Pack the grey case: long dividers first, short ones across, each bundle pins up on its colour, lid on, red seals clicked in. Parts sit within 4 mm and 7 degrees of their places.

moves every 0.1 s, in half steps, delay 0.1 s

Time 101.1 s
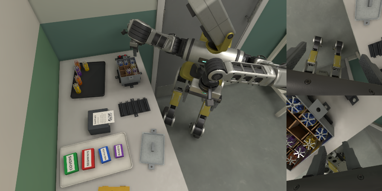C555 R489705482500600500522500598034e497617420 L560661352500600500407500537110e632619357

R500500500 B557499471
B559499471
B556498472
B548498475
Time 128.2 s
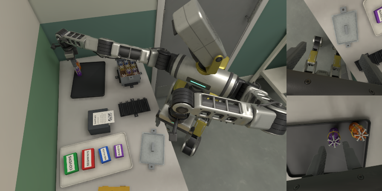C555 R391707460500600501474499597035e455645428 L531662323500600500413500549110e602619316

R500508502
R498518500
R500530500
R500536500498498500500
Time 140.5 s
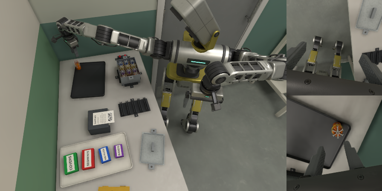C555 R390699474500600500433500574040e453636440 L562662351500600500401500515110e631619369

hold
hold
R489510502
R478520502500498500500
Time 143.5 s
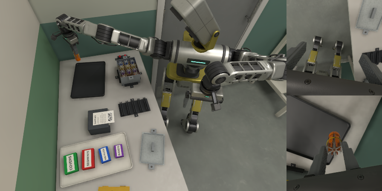C555 R393694475500600500429500570030e455632438 L562662351500600500401500515110e631619369

R613496496501460498500
R617500496501456498500
R618500498501454498500
R620500499501454498500
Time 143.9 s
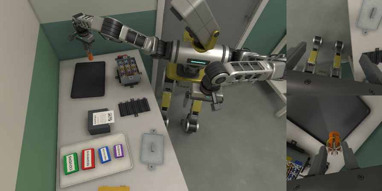C555 R417692474499600500412500548030e467617426 L562662351500600500401500515110e631619369

R620500499501454498500
R618500498501454498500
R617500497501454498500
R605500500501458498500
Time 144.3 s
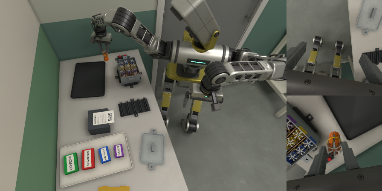C555 R443692473500600500401500515030e483604423 L562662351500600500401500515110e631619369

R588500499501466498500
R562502500501476498500
R539502500500484500500
R520500499500492500500
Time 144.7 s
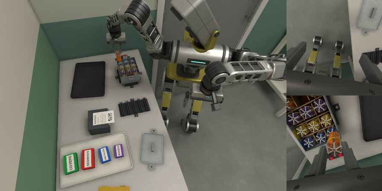C555 R462692473500600500401500489030e496597424 L562662351500600500401500515110e631619369

hold
hold
R499500502
B502500505
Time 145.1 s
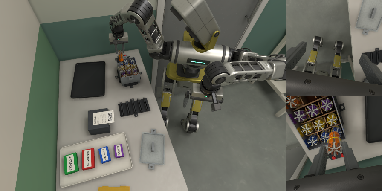C555 R465692473500600500401500486030e498596424 L562662351500600500401500515110e631619369

B506500519
B512500537
R500498496502498501500 B517501551
L503502497 B520501560
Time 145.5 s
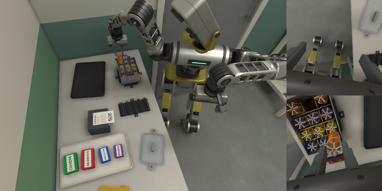C555 R463692464500600500402500480030e499596417 L567661348500600500400500510110e635619370

B520501563
B518501559
L499498502 B515501548
B511501534
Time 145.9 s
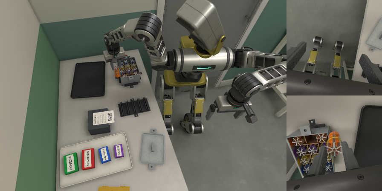C555 R462692434499600501408500462030e507596394 L586662338500600500400500491110e649619373

B506500516
R500500503 L496500502 B507500499
L496500502 B518500486
B533499477
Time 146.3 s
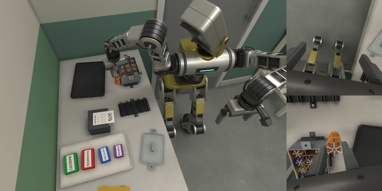C555 R464692423499600500410500456030e510596386 L593661335500600500401500485110e653619373

R501500496 B546499470
L499502494 B555498465
L498500499 B558498464
B555498465
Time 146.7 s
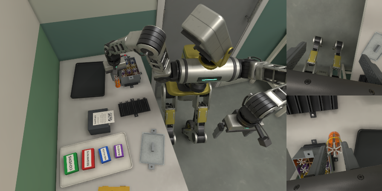C555 R465692415499600500407499464030e508596374 L586661316500600500400500494110e649619349

R499500502 B547499469
B536499476
B522500486
R500500500 L501498503 B508500493
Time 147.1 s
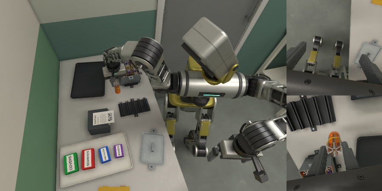C555 R465692405499600501404500473030e505596360 L576662295500600500400500503110e642619321

L503498504 B499500488
B495500473
R499500502 L497500501 B495500456
R499500502 B496500443
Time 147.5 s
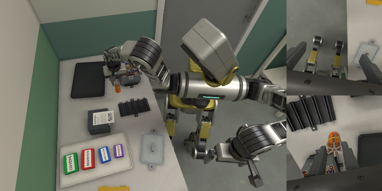C555 R466692409499600501403500478030e503596362 L572661294500600500400500508110e639619317

R501500503500502500500 B496500436
B496500435
B496501439
R500500500 L500500500 B496501448
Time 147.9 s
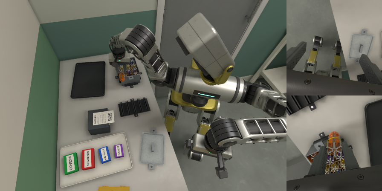C555 R471692432500600501400500497030e499596379 L553662300500600500404500526110e624619310

B497500461
B499500478
R498500498
R499500496 L502500496
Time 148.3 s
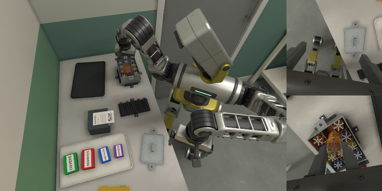C555 R477692447500600501400500509030e498596391 L542661305500600500408500538110e613619307

L502500498
hold
hold
hold
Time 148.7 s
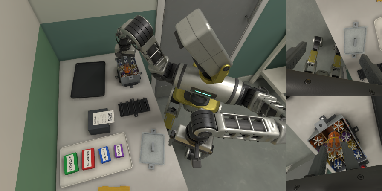C555 R477692446500600501400500509030e498596390 L543661305500600500407500538110e614619307

R508504497
R519508496
R521506497498500500500
R517502496
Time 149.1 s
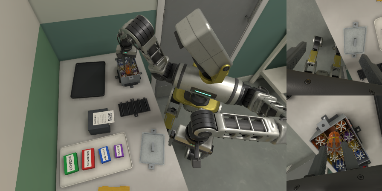C555 R479693446500600501400499509030e498596391 L543662305500600500407500538110e614619306

R510500497
hold
hold
hold
R500514500
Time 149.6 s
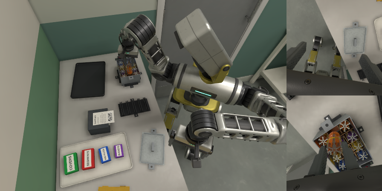C555 R481693446500600500400500509030e500595391 L543662305500600500407500538110e614619306

R500530500
R500544500
R500554500
R502560498
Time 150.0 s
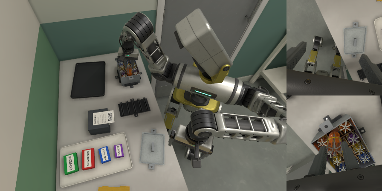C555 R481699446500600500400500509030e497595395 L543662305500600500407500538110e614619306

R500558500
R500548500
R500532500
R500516500
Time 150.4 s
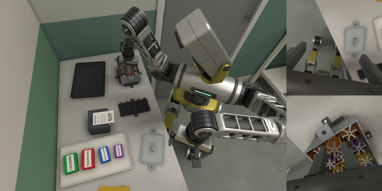C555 R481712446500600500400500509030e492597407 L543662305500600500407500538110e614619306

hold
hold
hold
R500498500500500498510
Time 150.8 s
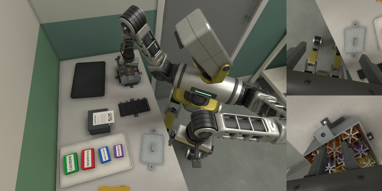C555 R481714445500600500400500509030e491597410 L543662305500600500407500538110e614619306

R500500500500500498503
R500494500
R500480500
R496468503e507496465
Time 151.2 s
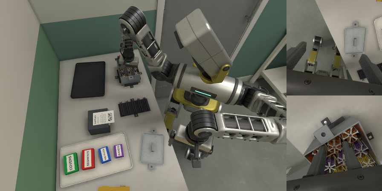C555 R481713445501600500400501509033e491597408 L543662305500600500407500538110e614619306

R485466510e500500466
R478476513e497504479
R480488514e493506495
R487496510e492504503
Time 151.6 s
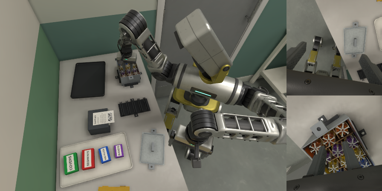C555 R478707448501600500400501509033e492597402 L543662305500600500407500538110e614619307

R493500505e496502503
Re498500502
hold
hold
R497502496500506500483
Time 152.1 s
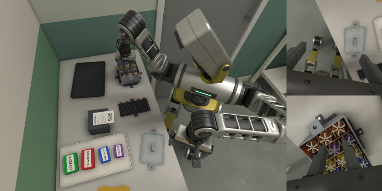C555 R476706449501600500400501509033e490598402 L543661305500600500407500538110e614619307

R491502491500514500500
R486502486502522502500
R484502486502528502500
R485502488500524500500
